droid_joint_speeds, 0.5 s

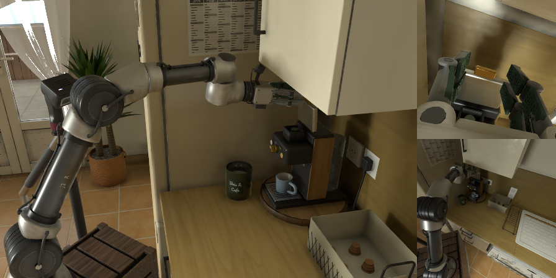R joints -66 25 68 104 -21 -102, 656 643 413, 69 71 -14, 72 -70 0, 58. Camera 1058 -450 817, -50 75 -44, 83 55 -1

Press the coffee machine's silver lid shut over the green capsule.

[0.07, 0.25, -0.36, 0.15, 0.07, -0.18, 0.48]
